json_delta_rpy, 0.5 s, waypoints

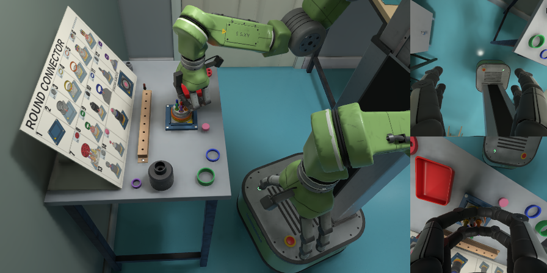R 436 -221 65, 2 0 -100, -17 99 0, 0, tips 18 -8 130, 18 5 131, -18 6 128, -18 -6 128. L 403 202 176, 0 0 -100, 0 -100 0, 126, tips 18 74 147, 18 -74 147, -18 -74 147, -18 74 147. Base. Camera 667 343 749, -26 -52 -81, -92 40 4

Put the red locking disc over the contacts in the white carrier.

{"right": {"position": {"x": 0.0, "y": 0.5, "z": 29.5}, "rotation": {"roll": 0.0, "pitch": 1.0, "yaw": 0.0}, "grip": 0.01, "thumb": {"thumb_x": 0.0, "thumb_y": 2.4, "thumb_z": -0.7}, "index": {"index_x": 0.0, "index_y": -2.0, "index_z": -2.0}, "middle": {"middle_x": 0.0, "middle_y": -2.2, "middle_z": 1.6}, "ring": {"ring_x": 0.0, "ring_y": 2.0, "ring_z": 1.5}}, "left": {"position": {"x": -0.1, "y": 0.0, "z": 0.5}}, "base": {"forward": -0.1, "left": -0.1, "turn_left": 0.0}}
